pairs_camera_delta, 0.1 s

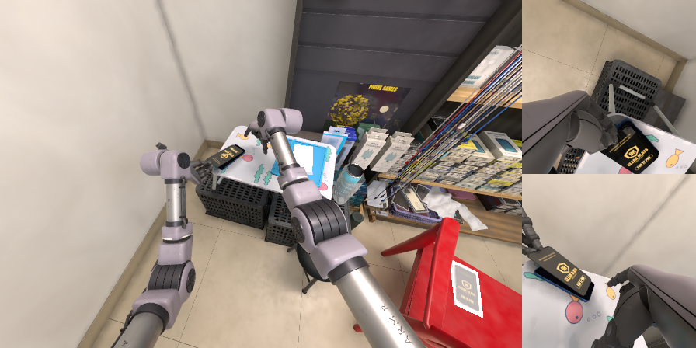R -20 -132 731, -12 49 86, -65 -70 30, 71, tips 15 -12 123, 26 105 125, 5 43 75, -11 40 66, -27 37 59. L -210 -40 708, 64 -38 67, 27 -71 -65, 0, tips 15 -44 124, 21 -53 126, 5 -52 125, -12 -43 56, -28 -40 51. Base. Head -3 53. Camera 1150, 0 -60 -80

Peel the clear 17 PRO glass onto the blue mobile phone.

R: position x=+23 y=+0 z=+0 rotation rx=+0.1 ry=+1.3 rz=+1.3 grip=-1 thumb thumb_x=+0 thumb_y=+1 thumb_z=+0 index index_x=+0 index_y=+0 index_z=+0 middle middle_x=+0 middle_y=-1 middle_z=-1 ring ring_x=+0 ring_y=+0 ring_z=+0 little little_x=+0 little_y=+0 little_z=+0 | L: position x=+20 y=-5 z=+3 rotation rx=+0.0 ry=+0.9 rz=+1.3 thumb thumb_x=+5 thumb_y=-29 thumb_z=-15 index index_x=-2 index_y=+20 index_z=-10 middle middle_x=+0 middle_y=+15 middle_z=-9 ring ring_x=+0 ring_y=+0 ring_z=+0 little little_x=+0 little_y=+0 little_z=+1 | base forward=+0 left=+0 turn_left=+1.4
